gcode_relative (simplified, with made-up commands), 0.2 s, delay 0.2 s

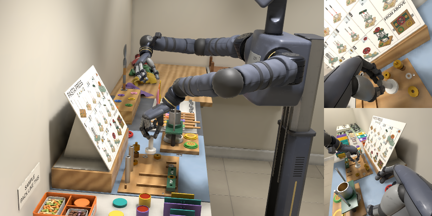R 502 -243 1057, -42 53 -73, 78 62 0, 62, tips 14 8 124, 24 85 125, 6 85 125, -10 40 66, -22 39 60. L 531 123 923, 1 9 -100, -100 5 0, 10, tips 15 -35 124, 24 -60 125, 6 -59 126, -10 -40 60, -21 -40 54. Base. Camera 717 1595 1521, -14 -94 -31, -99 13 6

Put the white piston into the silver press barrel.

T2 G91 G1 X-10.9 Y-35.8 Z23.8 A0.0 B0.0 C0.0 S0.0
T2 M100 (thumb) 0.1 -1.5 -1.1
T2 M100 (index) -0.2 1.4 -0.5
T2 M100 (middle) 0.1 1.2 -1.2
